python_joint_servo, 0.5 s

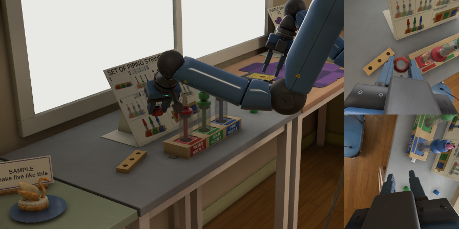R joints 0 3 124 16 -112 -109, 468 -155 1077, 25 26 -93, 84 42 34, 34. L joints 21 14 95 32 -84 -50, 613 293 1041, 55 -35 -76, -54 -84 0, 34. Torso joints 817. Base. Camera -394 1478 1554, 59 -74 -33, -79 -62 -3
right.servo_j([-0.006, 0.060, 2.170, 0.279, -1.957, -1.909])
right.gripper.move(0.034)
left.servo_j([0.361, 0.251, 1.664, 0.554, -1.458, -0.867])
left.gripper.move(0.034)
torso.move(0.817)
base.move(0.000, 0.000, 0.000)

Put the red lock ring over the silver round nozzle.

right.servo_j([-0.008, 0.061, 2.169, 0.278, -1.957, -1.908])
left.servo_j([0.069, 0.152, 1.951, 0.309, -1.439, -0.411])
left.gripper.move(0.000)
